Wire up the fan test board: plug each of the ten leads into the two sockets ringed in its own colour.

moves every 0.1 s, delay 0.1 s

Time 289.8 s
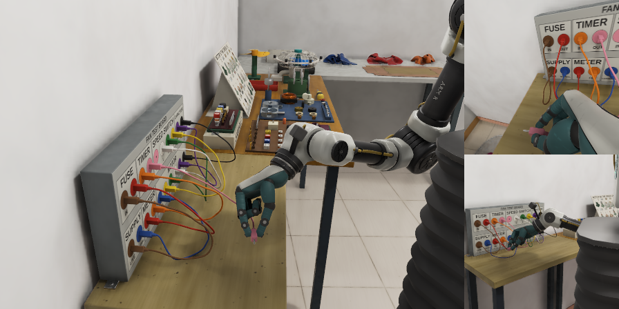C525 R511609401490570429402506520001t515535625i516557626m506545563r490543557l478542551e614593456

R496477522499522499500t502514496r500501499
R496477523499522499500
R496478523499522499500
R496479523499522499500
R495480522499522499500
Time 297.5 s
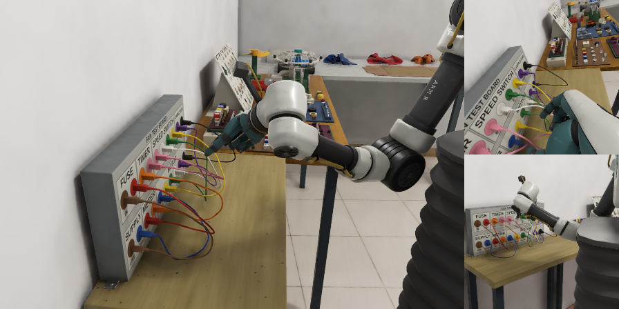C525 R493586440424566501515515598032t515514624i515579626m507543574r490540565l478539558e593592430

R512498498
hold
hold
hold
hold
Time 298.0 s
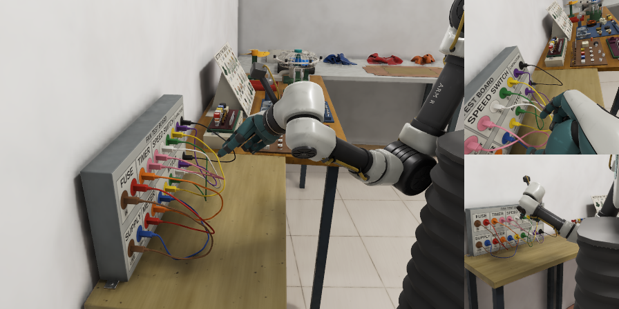C525 R497585440424565500514515598032t515514624i515579626m507543574r490540566l478539559e596593430

R501498499
hold
R501498499
hold
hold
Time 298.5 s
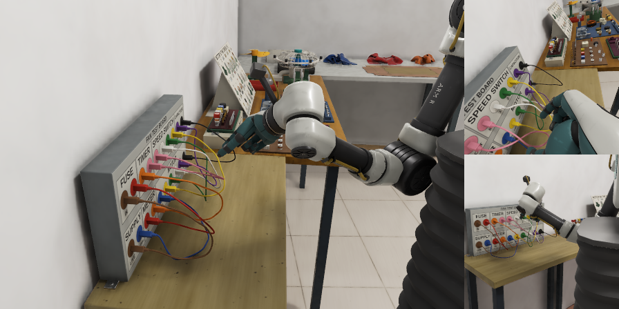C525 R497585439424565500514515598032t515514624i515579626m507543574r490540566l478539559e596593430

done
